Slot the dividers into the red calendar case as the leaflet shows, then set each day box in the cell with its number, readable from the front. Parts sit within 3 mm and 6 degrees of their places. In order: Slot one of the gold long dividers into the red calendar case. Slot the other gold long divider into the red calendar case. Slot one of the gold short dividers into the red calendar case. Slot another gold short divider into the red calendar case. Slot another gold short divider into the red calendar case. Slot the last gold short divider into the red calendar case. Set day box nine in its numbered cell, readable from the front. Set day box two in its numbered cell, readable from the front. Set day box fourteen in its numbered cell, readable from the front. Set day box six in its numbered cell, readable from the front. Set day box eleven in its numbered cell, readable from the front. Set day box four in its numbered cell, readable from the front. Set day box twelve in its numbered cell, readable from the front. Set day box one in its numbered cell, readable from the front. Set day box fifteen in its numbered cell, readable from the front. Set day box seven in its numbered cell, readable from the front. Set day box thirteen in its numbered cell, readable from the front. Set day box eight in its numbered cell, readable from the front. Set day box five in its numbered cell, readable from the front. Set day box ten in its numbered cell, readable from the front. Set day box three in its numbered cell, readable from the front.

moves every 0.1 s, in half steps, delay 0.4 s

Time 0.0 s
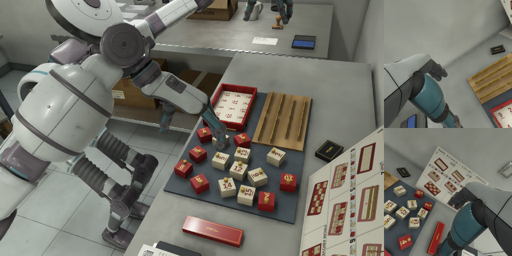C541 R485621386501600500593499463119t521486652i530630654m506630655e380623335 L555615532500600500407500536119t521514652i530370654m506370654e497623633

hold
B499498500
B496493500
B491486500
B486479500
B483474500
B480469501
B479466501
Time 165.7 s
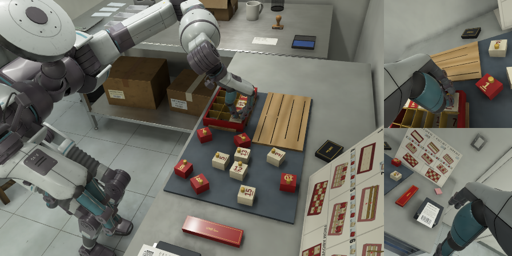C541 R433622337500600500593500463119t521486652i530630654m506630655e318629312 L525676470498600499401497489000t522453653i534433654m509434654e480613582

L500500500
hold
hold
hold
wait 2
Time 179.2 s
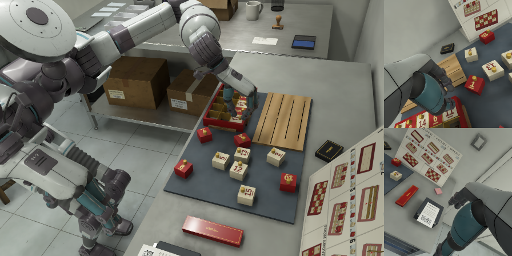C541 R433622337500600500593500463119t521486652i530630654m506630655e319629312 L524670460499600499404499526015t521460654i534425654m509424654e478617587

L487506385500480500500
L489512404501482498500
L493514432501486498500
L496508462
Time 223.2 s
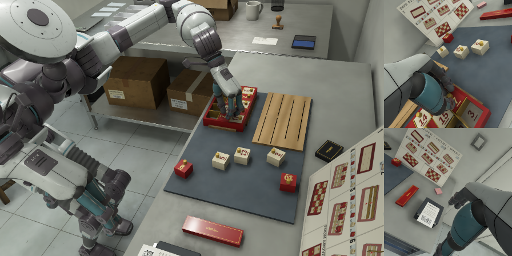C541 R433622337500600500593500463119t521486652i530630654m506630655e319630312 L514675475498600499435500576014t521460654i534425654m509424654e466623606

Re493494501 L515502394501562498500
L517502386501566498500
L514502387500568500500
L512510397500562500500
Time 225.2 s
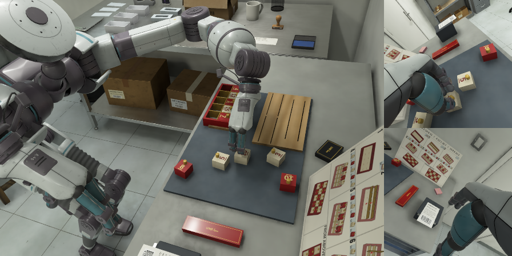C541 R433622337500600500593500463119t521486652i530630654m506630655e318629312 L520675430500600502523498597014t521459654i534425654m509424654e491627559

L500502500
Lt500497499i500501500m500501500
Lt500493499i500504500m500504500
hold
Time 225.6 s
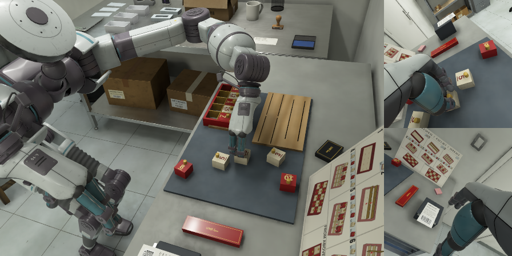C541 R433622337500600500593500463119t521486652i530630654m506630655e318629312 L520678430500600502523498597014t521459654i534425654m509424654e491628559

Lt500501500i500505500m500504500
Li500505500m500504500
Li500505500m500504500
Lt500501500i500505500m500504500
Li500504500m500504500
Lt500497500i499501500m500500499
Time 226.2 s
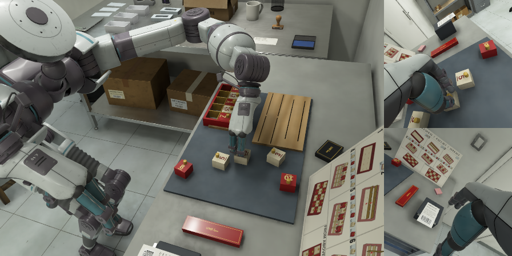C541 R433622337500600500593500463119t521486652i530630654m506630655e318629312 L520678430500600502523498597006t521455653i534429655m509428654e491628559

Lt500494499i499502499m500500499
Lt501492498m500501499
Li499503498m500502499
Lt501493498i499505498m500504499
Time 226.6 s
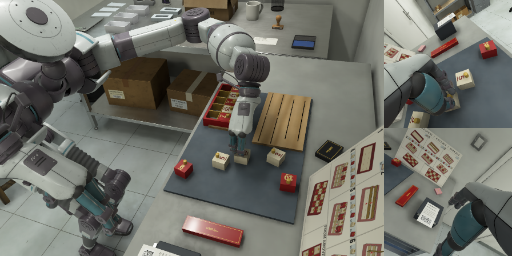C541 R433622337500600500593500463119t521486652i530630654m506630655e318629312 L519678430500600501523499597004t521458653i534434655m509433654e492628559

hold
hold
L500494500i499504499
L500484500t501493498
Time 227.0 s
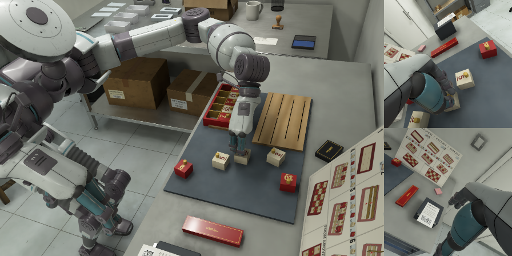C541 R433622337500600500593500463119t521486652i530630654m506630655e318629312 L520678430500600502523499597001t521455653i533434654m509433653e491628559

L500462500
L499444502500498500500e496474505
L499438511498490499500e492462512
L500448522500478500500
L501464538500462500500
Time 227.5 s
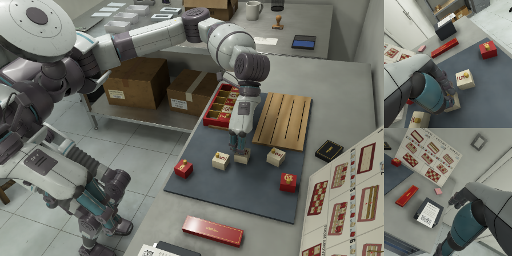C541 R433622337500600500593500463119t521486652i530630654m506630655e318629312 L520677430500600502523498597000t521455653i533435655m509434654e491628559

L499488553500450500500
L501498563498440499500e463472582
L499498566498434499500e457468584
L499498566500432500500e459470571
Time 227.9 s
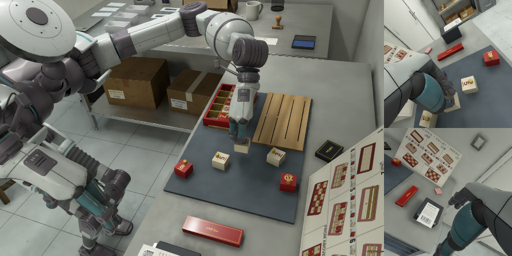C541 R433622337500600500593500463119t521486652i530630654m506630655e318628312 L520665432500600501516499599000t521455653i533435655m509434654e490621562

L499498566500434500500e462476560
L499502566501434498500e464482556
L501498567501432498500e468480544
L499500566500432500500e474490536
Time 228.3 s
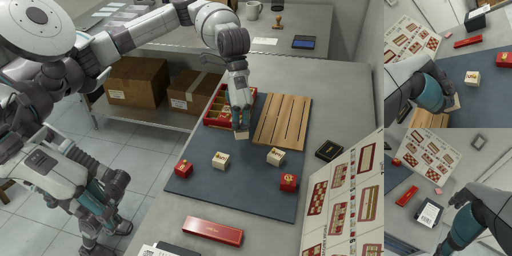C541 R433622337500600500593500463119t521486652i530630654m506630655e318628312 L520664444500600501474499597000t521455653i533435655m509434654e483616578

L499500566500432500500e483512530
L501500567503434499500e490514522
L503502568503432499500e491502514
L502500565502432501500e492490507
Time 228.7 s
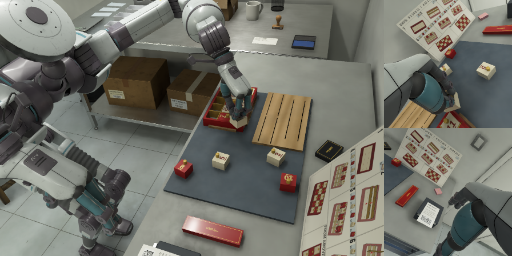C541 R433622337500600500593500463119t521486652i530630654m506630655e318629312 L520663458500600500432500573000t522455653i533435655m509434654e475611590

L499498566502432501500e499504502
L499500566504432502500e505512498
L501502567504432500500e507508495
L501502567504432502500e505500494
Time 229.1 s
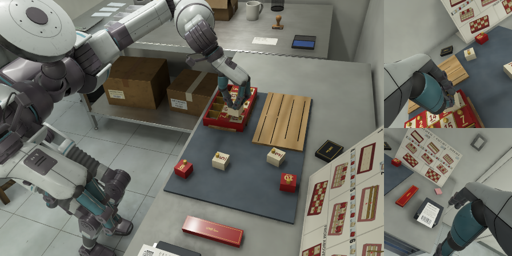C541 R433622337500600500593500463119t521486652i530630654m506630655e318629312 L520663472500600498405500532000t522455653i533435655m509434654e471613596

L501500567504432502500e504492491
L499500566504432502500e502482492
L500500564504432502500e503482490
L500500564504432502500e503490493
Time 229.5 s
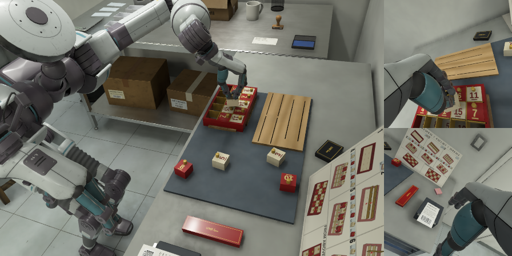C541 R433622337500600500593500463119t521486652i530630654m506630655e318629312 L520663488501600497403500477000t522455653i533435655m509434654e471615597

L502500565503434504500e502488492
L501502567503434504500e492462494
L500502564503436504500e485444495
L499510553504444502500e487450494
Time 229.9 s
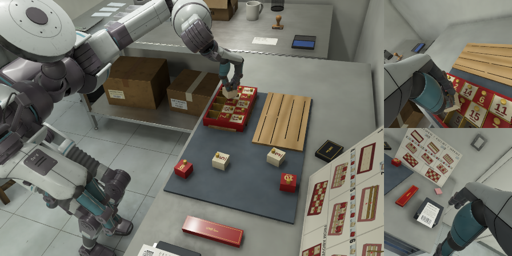C541 R433622337500600500593500463119t521486652i530630654m506630655e318629312 L520663502502600497425499434000t522455653i533435655m509434654e470613597

L500518542504456502500e494472495
L500520527501472503500e497488496
L502516514501484503500
L500508504
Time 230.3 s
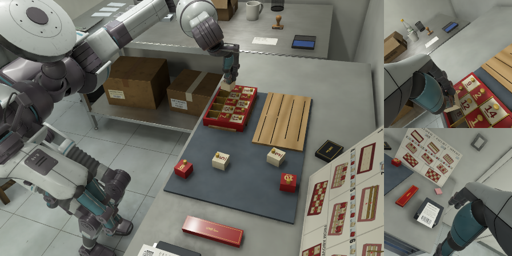C541 R433622337500600500593500463119t521486652i530630654m506630655e318629312 L520664516503600497463498407000t522455653i533435655m509434654e467604597

hold
hold
hold
hold
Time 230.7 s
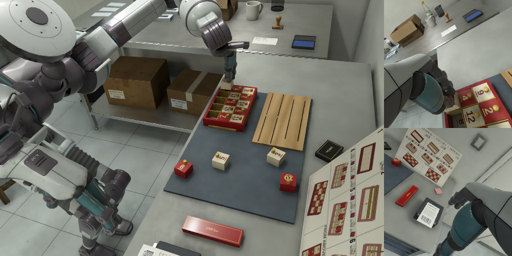C541 R433622337500600500593500463119t521486652i530630654m506630655e318629312 L521668521502600498481499402000t522455653i533435655m509434654e467603597

L500502500502502501500
L499504502504504502500
L499508502504504502500
L500510500
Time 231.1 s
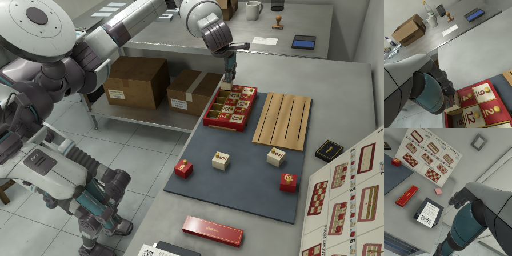C541 R433622337500600500593500463119t521486652i530630654m506630655e318629312 L520668521502600499481499402000t522455653i533435655m509434654e467603597

L498510499
L498510499e501498498
L500510500e501498498
L500510500e501500498
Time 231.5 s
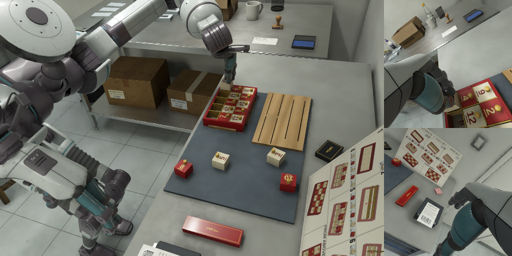C541 R433622337500600500593500463119t521486652i530630654m506630655e318629312 L520669521501600501479501402000t522455653i533435655m509434654e468603597

L500512500
L500510500
L500510500
L500510500
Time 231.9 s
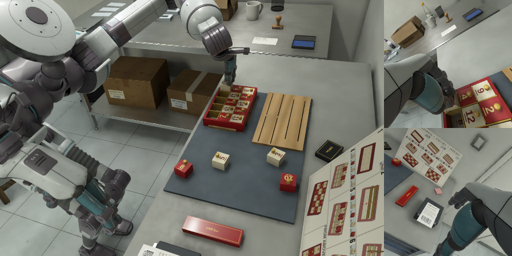C541 R433622337500600500593500463119t521486652i530630654m506630655e318628312 L520671521501600501479501402000t522455653i533435655m509434654e468603596

L500512500
L500510500
L500510500
L500510500
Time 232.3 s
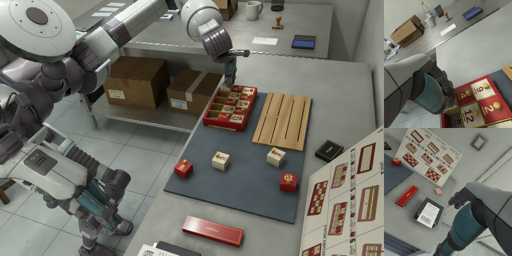C541 R433622337500600500593500463119t521486652i530630654m506630655e318629312 L520673521501600501479501402000t522455653i533435655m509434654e468604596

L500510500
L500510500
hold
hold
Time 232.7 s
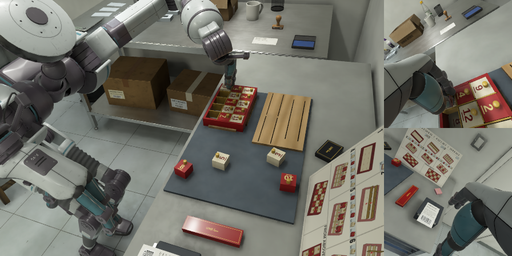C541 R433622337500600500593500463119t521486652i530630654m506630655e318629312 L520676521501600501479501402000t522455653i533435655m509434654e469605596

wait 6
Lt500496499i500503499m500501500
Lt500499500i500501500
Lt500501500i500499500m500499500
hold
Lt500501500i500499500m500499500
Lt500501500i500498500m500498500
Lt500504500i500495500m500495500
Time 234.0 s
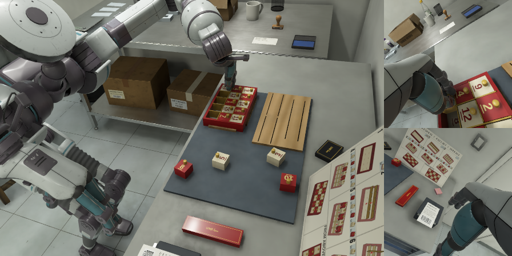C541 R433622337500600500593500463119t521486652i530630654m506630655e318629312 L520677521501600501479501402002t521456653i534434655m509433654e469606596

Lt500506500i500491500m500491500
Lt500507500i500491500
Li500495500m500497500
L500498500
L500490500t500502501
L499480497t500498500
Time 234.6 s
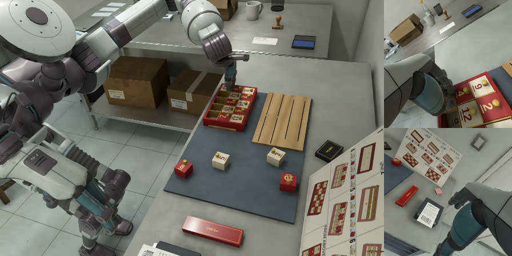C541 R433622337500600500593500463119t521486652i530630654m506630655e318629312 L520677521501600501479501402012t521460653i534427654m509426654e469606596

L496468489500504500500t500496500i500501500
L489464472500510500500t500496500m500500501
L477474447500520500500
L468488424500528500500e517474459
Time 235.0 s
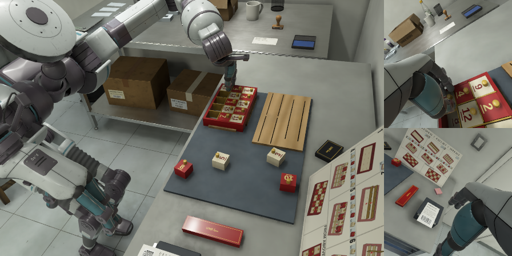C541 R433622337500600500593500463119t521486652i530630654m506630655e318629312 L520676521501600501479501402019t521464653i534424654m509425654e469606596

L459498405500534500500e524472445
L455498392500540500500e527468435
L452502388499542502500e529474432
L451500390499542502500e527476431
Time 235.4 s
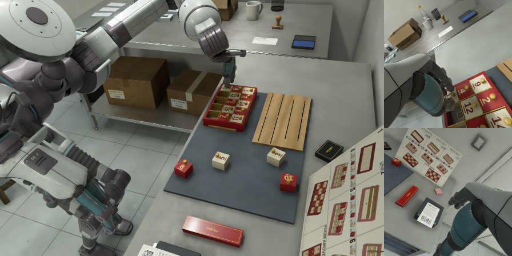C541 R433622338500600500593500463119t521486652i530630654m506630655e318629312 L518670515501600500471501404015t521460653i534425654m509425655e470603594

L451500390497540501500e526480428
L452500388497542501500e523478425
L453500386497542501500e522480422
L452500388499542502500e519482418
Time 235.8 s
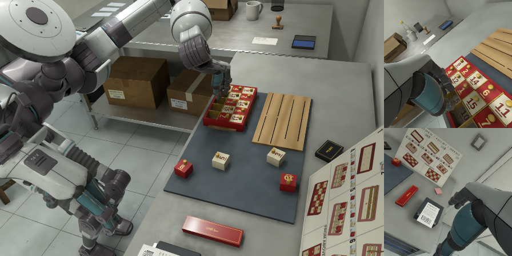C541 R433622337500600500593500463119t521486652i530630654m506630655e318629312 L507670491501600501443501418014t521460653i534425654m509425655e477595577

L452500388497542501500e517486419
L452500388497542501500e515488418
L452498388497542501500e511488417
L452500388497542501500e509492418
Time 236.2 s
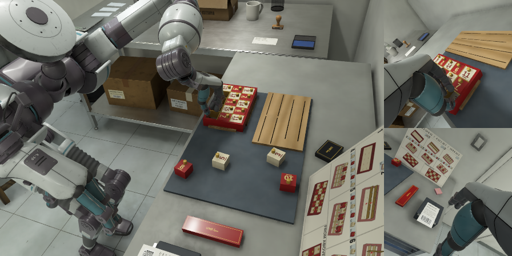C541 R433622337500600500593500463119t521486652i530630654m506630655e318629312 L498670470501600501424501435014t521460653i534425654m509425655e480592564

L453504391496540503500e506496419
L457506395496540503500e507504426
L463510411497536501500e506508436
L472514433497528501500e505510453
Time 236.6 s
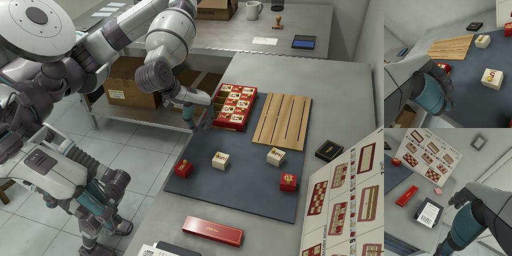C541 R433622337500600500593500463119t521486652i530630654m506630655e318629312 L486670444501600501406501465014t521460653i534425654m509425655e484588541

L484508459497516501500
L494502480
hold
hold
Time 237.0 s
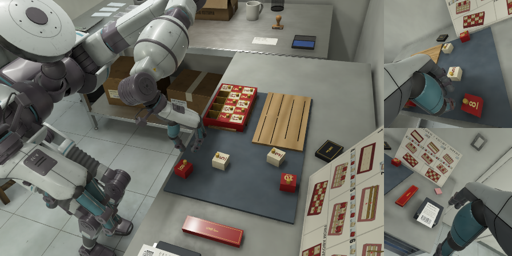C541 R433622337500600500593500463119t521486652i530630654m506630655e318629312 L478671425500600501401500489014t521460653i534425654m509425655e485588529

hold
hold
L498506499498500499500
L497512501
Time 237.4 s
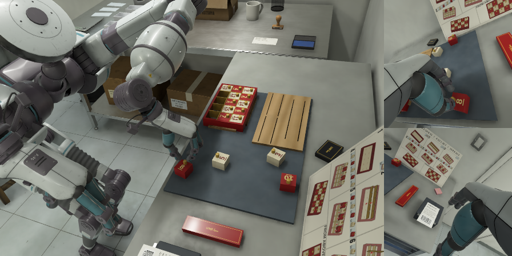C541 R433622337500600500593500463119t521486652i530630654m506630655e318629312 L476672420499600500400499496014t521460653i534425654m509425655e485589524

L497520501
L499522502
L500520500
L500512500
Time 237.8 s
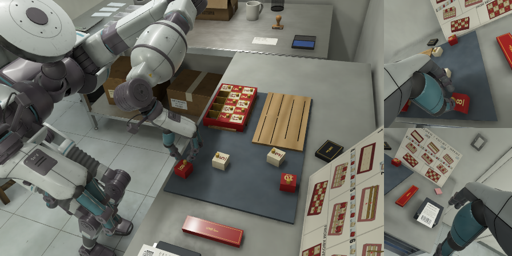C541 R433622337500600500593500463119t521486652i530630654m506630655e318629312 L476673420500600499400500496014t521460653i534425654m509425655e485590524

hold
hold
L500500500t500499500i500501500m500502500
Lt500495500i500505500m500506500
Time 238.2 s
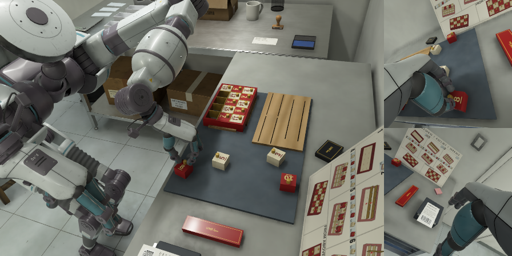C541 R433622337500600500593500463119t521486652i530630654m506630655e318629312 L476677420500600499400500496014t521460653i534425654m509425655e486592524

hold
Lt500495500i500505500m500506500
Lt500495500i500505500m500506500
Lt500501500i500505500m500501499
